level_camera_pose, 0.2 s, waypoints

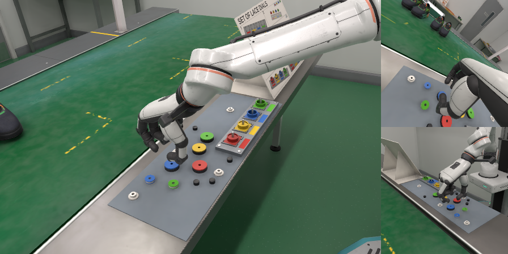R -97 500 641, -2 100 3, -75 -4 66, 19, tips 24 38 154, 24 95 156, 9 61 105, -14 57 94, -31 56 85. Camera 551, -3 55 84, 100 6 0
R476625410498600503425496566019t500500500i500500500m500500500r500500500l500500500

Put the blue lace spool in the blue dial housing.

R468630404497600503426496567019l501500500
